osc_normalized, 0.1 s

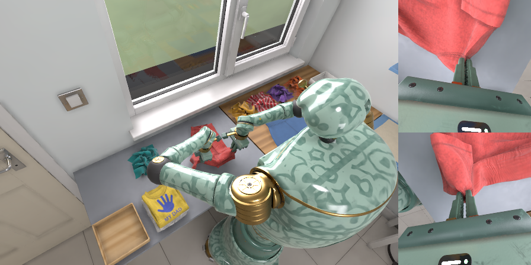R 368 -52 99, 5 8 -100, 99 -11 4, 7. L 406 126 90, 4 0 -100, -97 23 -4, 3. Base. Camera -31 490 1049, 49 -37 -79, -55 -83 5

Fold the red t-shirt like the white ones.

[0.009, -0.001, 0.015, 0.000, 0.000, 0.000, 0.90, 0.001, 0.001, 0.019, 0.003, -0.004, 0.006, 1.00, 0.000, 0.000, 0.000]
